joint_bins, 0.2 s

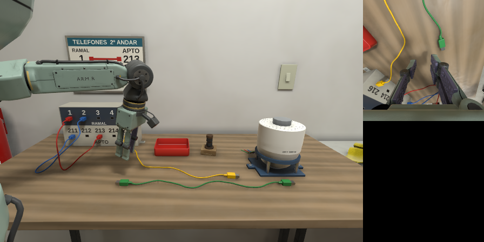R joints -53 116 80 109 -108 -100 -134, 676 1 88, 6 23 -97, -97 24 -1, 34. Torso joints 585. Base. Camera 134 -243 362, 95 12 -29, 13 -99 1

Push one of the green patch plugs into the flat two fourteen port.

128 133 128 136 117 128 90 72 127 128 128 128
